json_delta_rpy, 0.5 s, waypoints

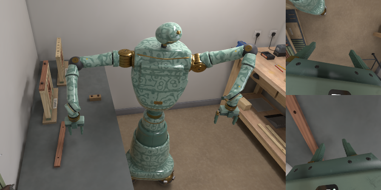R 379 -520 913, -1 0 -100, -16 99 0, 56. L 310 422 1008, 0 0 -100, 1 100 0, 110. Base. Camera 1428 -172 2021, -80 4 -60, 0 100 7

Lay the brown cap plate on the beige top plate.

{"right": {"position": {"x": 23.5, "y": -96.6, "z": 1.7}, "rotation": {"roll": 0.1, "pitch": 0.0, "yaw": -0.5}}, "left": {"position": {"x": 0.4, "y": 0.3, "z": -0.2}}}
